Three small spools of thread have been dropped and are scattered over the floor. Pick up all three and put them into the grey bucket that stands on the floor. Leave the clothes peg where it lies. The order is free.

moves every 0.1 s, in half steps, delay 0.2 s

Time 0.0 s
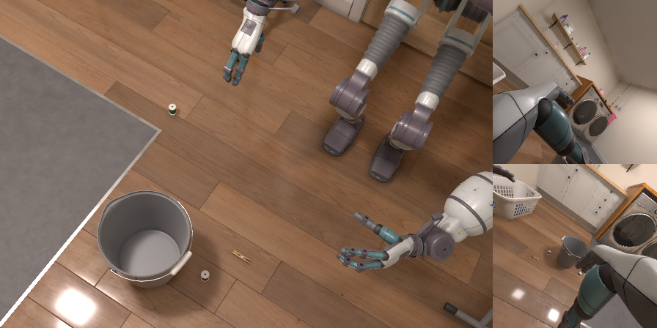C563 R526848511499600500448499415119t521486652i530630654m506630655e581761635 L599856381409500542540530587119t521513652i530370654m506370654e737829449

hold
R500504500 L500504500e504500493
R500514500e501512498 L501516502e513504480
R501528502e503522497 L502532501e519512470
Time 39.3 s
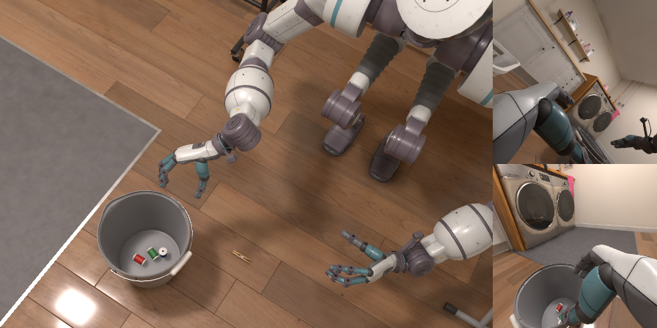C563 R482882425475581447405491530083t521506653i530610655m506610654e545867555 L599892381409500542540530587119t521513652i530370654m506370654e747856427

hold
hold
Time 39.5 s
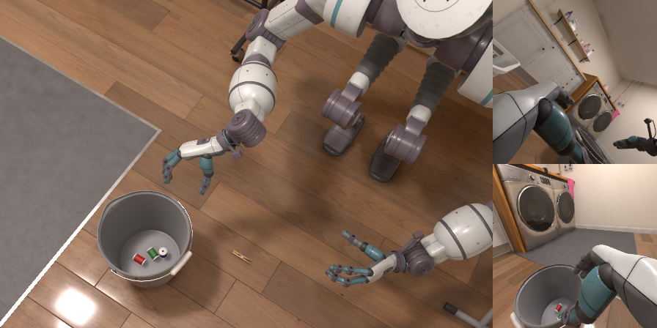C563 R484880426475581447405490530083t521506653i530610655m506610654e546866558 L599892381409500542540530587119t521513652i530370654m506370654e747856427

hold
hold
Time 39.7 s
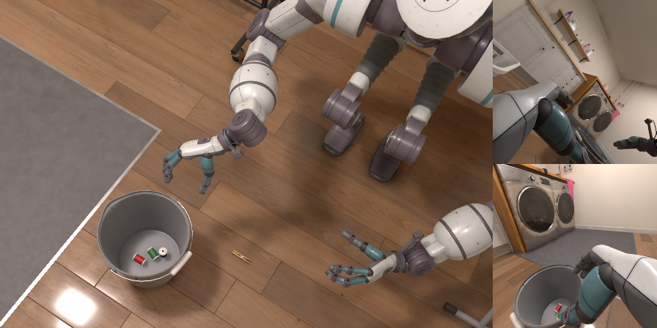C563 R484881427475581447405490530083t521506653i530610655m506610654e546866558 L599892381409500542540530587119t521513652i530370654m506370654e747856427

hold
hold
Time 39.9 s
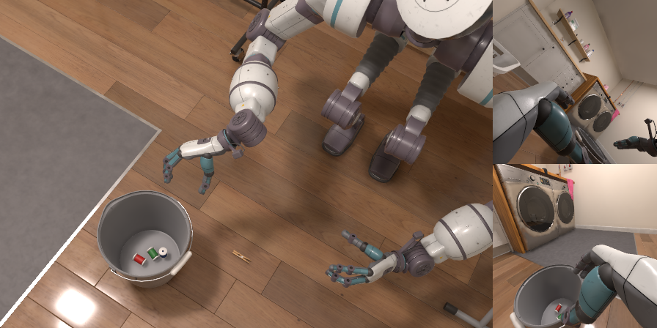C563 R484881427475581447405490530083t521506653i530610655m506610654e546866558 L599892381409500542540530587119t521513652i530370654m506370654e747856427

hold
hold
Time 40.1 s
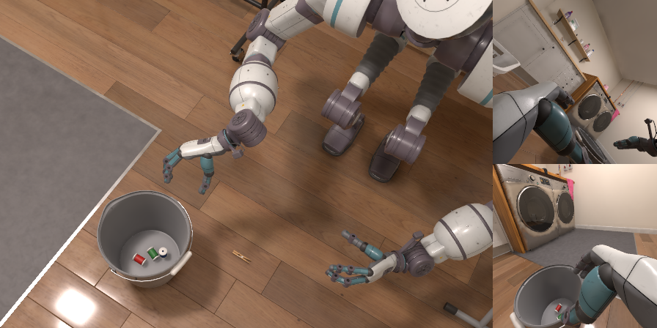C563 R484881426475581447405490530083t521506653i530610655m506610654e546866558 L599892381409500542540530587119t521513652i530370654m506370654e747856427

hold
hold
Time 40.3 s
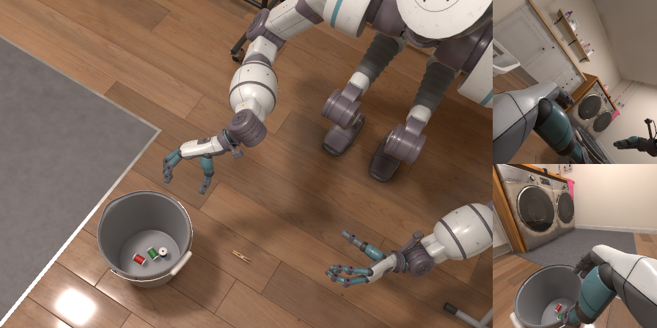C563 R484881426475581447405490530083t521506653i530610655m506610654e546866558 L599892381409500542540530587119t521513652i530370654m506370654e747856427

done
